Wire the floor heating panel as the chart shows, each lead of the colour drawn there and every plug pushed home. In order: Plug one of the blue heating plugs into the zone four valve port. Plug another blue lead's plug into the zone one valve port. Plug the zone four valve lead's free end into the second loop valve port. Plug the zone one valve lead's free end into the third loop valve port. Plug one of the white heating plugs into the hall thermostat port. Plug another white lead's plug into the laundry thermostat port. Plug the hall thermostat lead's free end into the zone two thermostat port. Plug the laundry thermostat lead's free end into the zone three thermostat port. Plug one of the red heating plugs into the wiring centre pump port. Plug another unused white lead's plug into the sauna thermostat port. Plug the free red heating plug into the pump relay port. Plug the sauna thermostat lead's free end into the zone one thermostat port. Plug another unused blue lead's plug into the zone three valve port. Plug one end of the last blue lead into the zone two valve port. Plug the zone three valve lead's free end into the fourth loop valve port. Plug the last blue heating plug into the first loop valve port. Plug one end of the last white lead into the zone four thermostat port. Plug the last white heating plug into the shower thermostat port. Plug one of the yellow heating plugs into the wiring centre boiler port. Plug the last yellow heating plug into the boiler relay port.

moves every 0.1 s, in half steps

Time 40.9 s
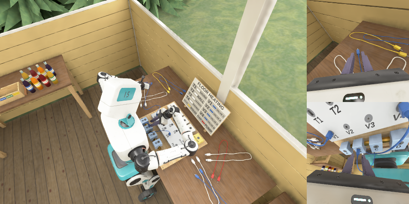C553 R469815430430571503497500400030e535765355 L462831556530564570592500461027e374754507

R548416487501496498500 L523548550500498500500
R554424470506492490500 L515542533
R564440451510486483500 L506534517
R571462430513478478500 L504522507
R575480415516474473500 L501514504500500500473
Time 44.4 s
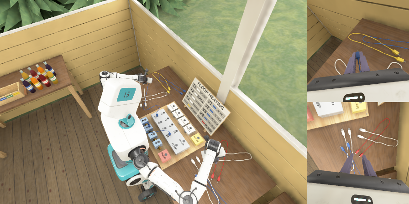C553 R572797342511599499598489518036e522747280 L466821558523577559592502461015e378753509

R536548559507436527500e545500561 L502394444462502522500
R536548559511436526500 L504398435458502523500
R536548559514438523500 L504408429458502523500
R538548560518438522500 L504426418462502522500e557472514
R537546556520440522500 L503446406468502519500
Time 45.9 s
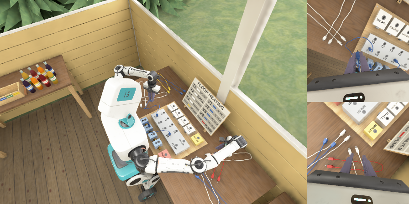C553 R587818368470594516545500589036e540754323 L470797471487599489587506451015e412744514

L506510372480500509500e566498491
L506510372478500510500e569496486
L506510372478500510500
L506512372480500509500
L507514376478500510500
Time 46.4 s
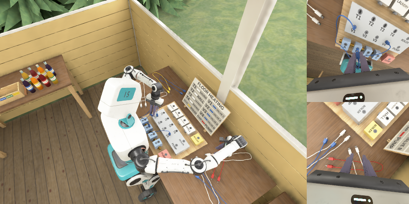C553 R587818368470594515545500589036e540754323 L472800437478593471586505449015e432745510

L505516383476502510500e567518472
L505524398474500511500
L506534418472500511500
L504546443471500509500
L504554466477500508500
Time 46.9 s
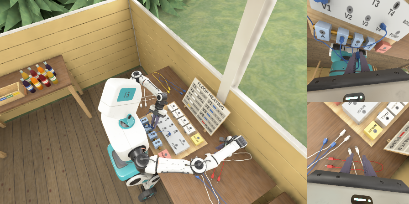C553 R587818368470594515545500589036e540755323 L473809414468581450585501447015e445755504

L502554483485500506500
L500546494491500504500
L500532500
L501522502
hold
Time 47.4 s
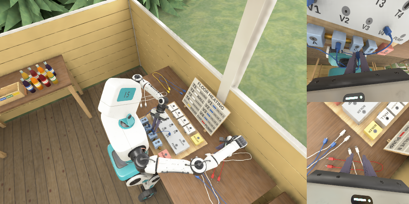C553 R587818368470594516545500589036e540755323 L473818413466577446585500447015e444764504

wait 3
L500500500
hold
hold
L500506500
L502514499
L502518499e500502500
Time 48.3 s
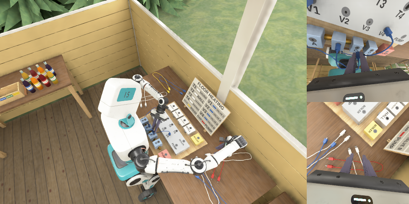C553 R587818368470594516545500589036e540755323 L473820413466577446584500446015e444765503

L502520499e498504501
L501520502e496506501
L500516500
L500512500
L500512500
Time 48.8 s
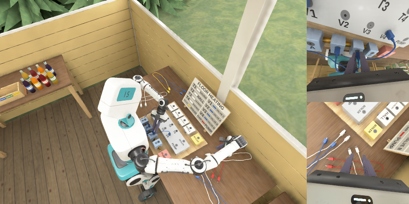C553 R587817368470594516545500589036e540754323 L473824413465576445584500446015e444766503

hold
hold
L500512500
L500514500
L502520499
L502524499
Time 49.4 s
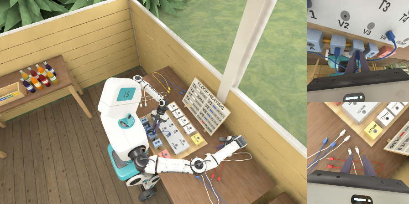C553 R587817368470594516545500589036e540754323 L473825413465576445584500446015e444767503

R502500499 L502522499
L502522499
hold
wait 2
L500512500
L500502500503498497515
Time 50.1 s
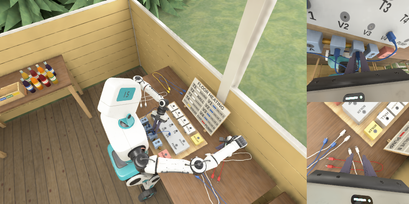C553 R587818367470594516545500589036e540754323 L473825413465576445584500446015e444767503

L500500500
hold
hold
hold
hold
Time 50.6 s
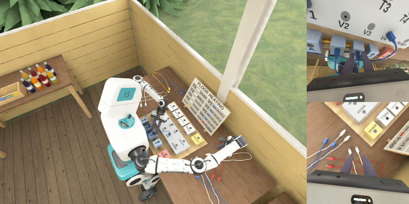C553 R587817368470594516545500589036e540754323 L473825413466577446585500447030e444767503

R500504500 L502498501
R496514501 L503490505
R491528504 L506478509
R483552506 L511458518
R478572510 L515438525e494468510
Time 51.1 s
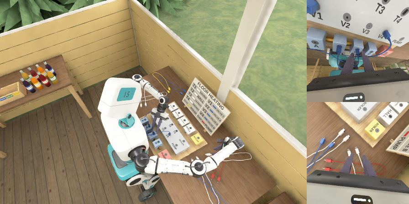C553 R584826369470594515545500589036e540757321 L475818416466577446585500447030e444764504

R476578512 L519420534501498502500e494456510
R480570509 L520410546502496501500e490448511
R485554506 L518418563509490502500
R489540505 L515436581515482502500
R493524504 L513458600519474501500
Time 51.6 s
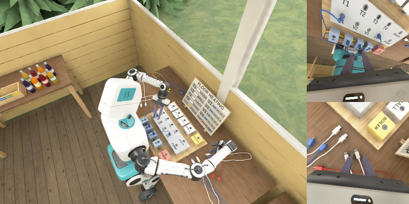C553 R579842371470594515545500589036e538766319 L480797434471581449590504457030e438752508

R497516503 L512476617521468503500
R498508499 L512482625523466502500e437474520
R497504495500500500464 L512486625525464500500e442472515
L512486625522462498500
R499502496 L510488627520460499500
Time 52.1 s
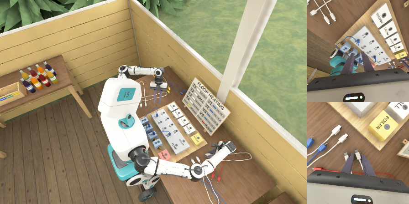C553 R579843370470594515545500589022e538766318 L483792468488590459599510493030e421745513

L510488627520460499500
L512486625520460497500
L514486626517460495500e469486502
L512486625515460494500
L511488613514462492500
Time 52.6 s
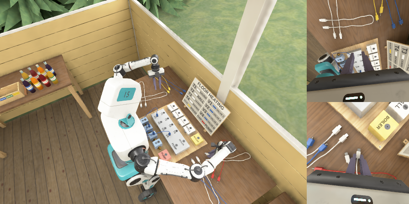C553 R579843370470594515545500589015e538766318 L485788503505596472595505532030e411743514

L509490597511468495500
L507492568507478496500
L507496542505486497500
L505500519
L502500506
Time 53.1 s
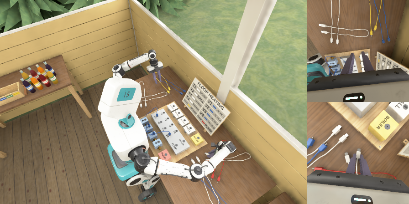C553 R579843370470594515545500589015e538766318 L487786516512597477588500547030e409743514

L500500500502500499500
hold
hold
hold
R501492502 L492508500500494506500
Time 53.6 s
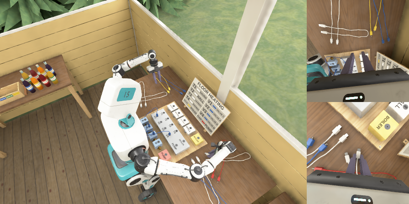C553 R579843370470594515545500589015e538766318 L486787516512597478588500547030e409743514

R501482502 L482518501502488514500
R501464502501508502500 L463530501505478526500
R499450502501516504500 L447540501509466535500
R495434505500528508500 L433552503513458542500
R494422510499540513500 L424560503516452547500e500502500
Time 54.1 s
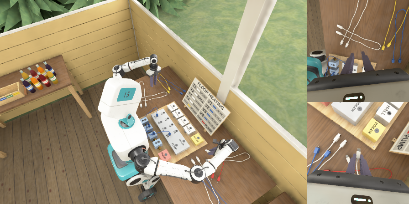C553 R578830371469593521560502580015e538762314 L473798517487598486567520572030e409744514

R493418512499552519500 L420562504523450550500
R491418515498562525500 L420560504527452549500
R492418517497566528500 L422562502531452548500e510506499
R490418517495566530500 L422562502534454545500e514494498
R490422519494566534500 L431554503535462539500e516494498
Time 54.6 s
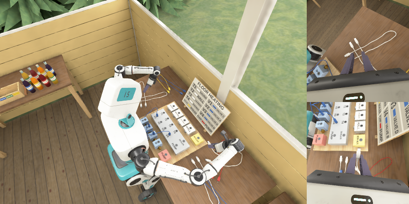C553 R576807376464585538591524533015e537755309 L451815517448586497518514597030e411745514

R487430522495564538500 L441544503531468531500
R485444529494562539500 L459532502522478523500
R482458536492562541500 L475520500514486513500
R479476545491560544500e497496490 L487508499508494506500
R474492550487558545500 L498502501
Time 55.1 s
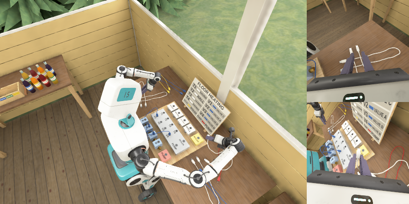C553 R571795385460574554578558477015e537753306 L442821518436576502502500600030e414747514

R473502555485556545500
R471508557487556547500
R470510559488554549500 L500500500
R469510557486552551500
R470510559485550553500
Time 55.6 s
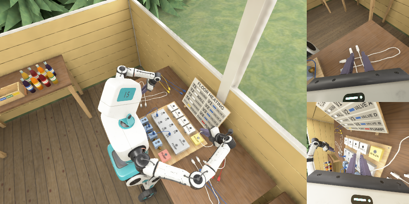C553 R562797401458564565523576440015e536756305 L443821518436577502502500600030e414747514

R470510559485548555500
R469510557486546557500
R469510557484544558500
R469510557484542558500
R473512556484540560500
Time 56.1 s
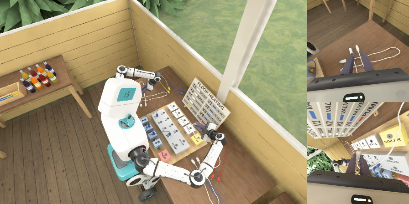C553 R554800418456551574455559433015e537760308 L443821518436577502503500600030e414747514

R477518547483538562500
R481522538483536562500e501512510
R486530526486532557500
R491538515489528552500
R496546507491522544500
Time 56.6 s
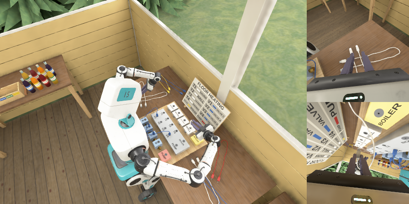C553 R550809426456537582416514448015e537765311 L443821518436577502502500600030e414747514

R499552502492516533500
R500550500495508520500
R502542499498504509500
R500530500499502502500
R500518500
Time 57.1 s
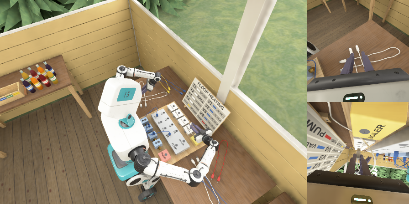C553 R550820426456534583412500453015e536772313 L443821518436577502502500600030e414747514

R500510500
hold
hold
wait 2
R500504500
R500512500
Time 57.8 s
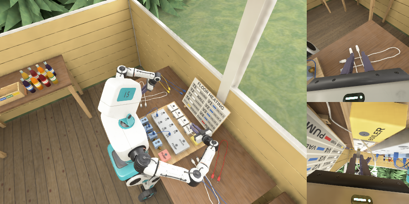C553 R550821426456534583412500453015e536773313 L443821518436577502502500600030e414747514

R500518500
R500520500
R500520500
R500516500
R500510500
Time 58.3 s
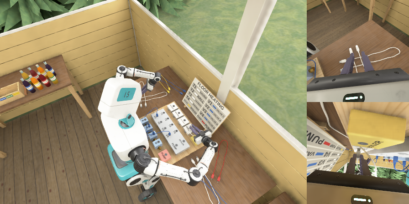C553 R549825426456534583412500453015e535776315 L443821518436577502503500600030e414747514

R502510499
hold
hold
R502512499
R502516499
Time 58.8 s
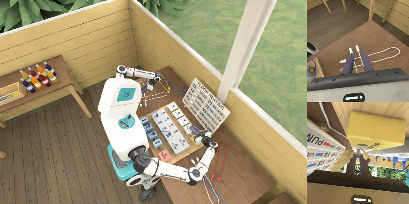C553 R549826426456533583412500453015e535776315 L443821518436577502502500600030e414747514

R502522499
R502524499
R502528499
R502530499
hold
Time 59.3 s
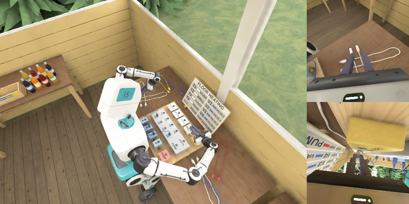C553 R549827426455532584412501453015e535778316 L442821518436577502502500600030e414746514

hold
hold
R500528500
R500528500
R502530499
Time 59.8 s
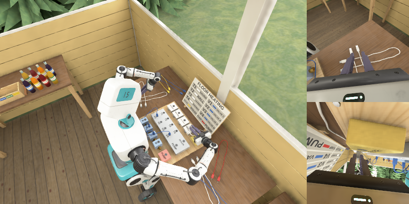C553 R549828426455532584412501453015e535778317 L442821518436577502502500600030e414747514

hold
hold
R500528500
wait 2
R500514500
R500502500496502499515
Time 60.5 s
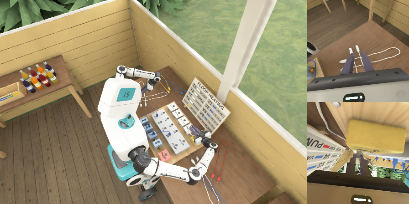C553 R549828426456533583412500453015e535778316 L443821518436577502502500600030e414747514

R500500500
R500498500498500499500
hold
hold
hold
R501500498 L498502501500498500497
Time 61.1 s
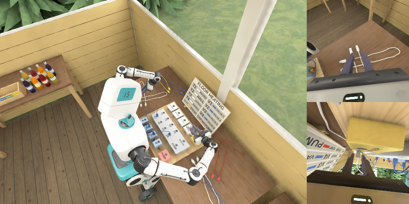C553 R550828426456534583412500453030e535777316 L443821518436577502502500600030e414747514

R504494493 L490510501499496502500
R509486485 L477524500498492507500
R514468474 L459542500499486513500
R518448464 L447556501499482519500
R521422460 L445560502499482519500
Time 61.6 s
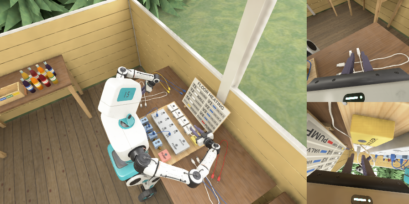C553 R553821420456534583412500453030e535773311 L434829518429570494492501600027e414751514

R521408455498500499500 L455556501500486515500
R523406445491500496500 L469548500500492508500
R522416434483498492500 L483536498501498504500
R525434419471498485500 L492524500
R526454402460498479500e487426458 L496516501502500499473
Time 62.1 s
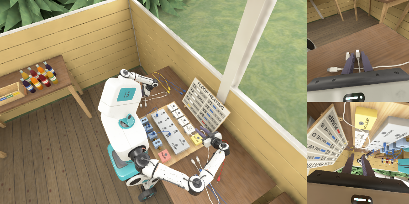C553 R559798403459548578412500453030e534756298 L427841518424564488485500599027e416757514

R529466389453500477500e483428465
R530476385448500474500
R532480382445500473500
R532478382445498473500
R526480394450498476500
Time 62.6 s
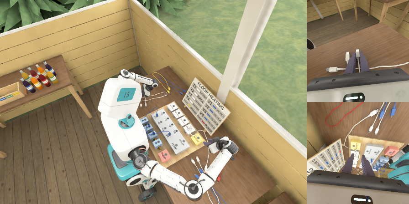C553 R568790371477586545411500453030e529740290 L426842518424564488485500599015e416757514

R523484412458500480500
R517488438469500485500
R511492462481498490500
R506498482491498496500
hold
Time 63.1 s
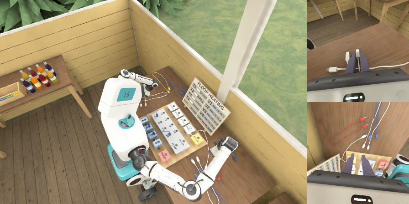C553 R572786356489597523412500453030e527736289 L426842518424564488485500599015e416757514

hold
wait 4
R499500502
hold
hold
hold
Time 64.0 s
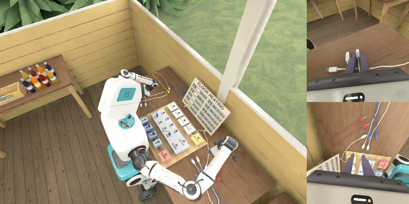C553 R572787356488597522412500453030e527736289 L426842518424564488485500599015e416757514

R499508502492504500503 L501494502
R499520504484508500500 L501482502499500498500
R498536509471514499500e515482535 L504460499500502492500
R496552509458520498500 L507440496500504485500
R497564513447526495500 L515420496504508476500
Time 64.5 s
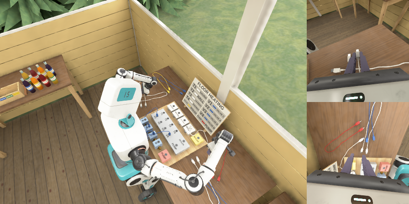C553 R571794358490599502407491464033e531733298 L427833518429569490487500599015e409753514

R496574516440530491500 L522404496506512467500e423460497
R496578516436532485500 L529392492507516457500e409466491
R496576516440530483500 L535388491509520448500
R495566514448524484500 L535390491513522447500
R497554511459518484500 L533396491514522451500
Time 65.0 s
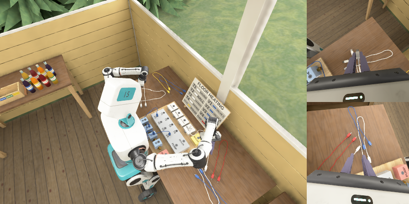C553 R570814362495586450400492496033e539736331 L436804516465593508502492600015e385747511

R498538509472512489500 L529412492512520460500
R499520504486506493500 L523432494510516468500
R501510502493502496500 L521442494509512473500
R499508502493502496500 L521444494510512475500
R499508502495502497500 L526432495515516469500
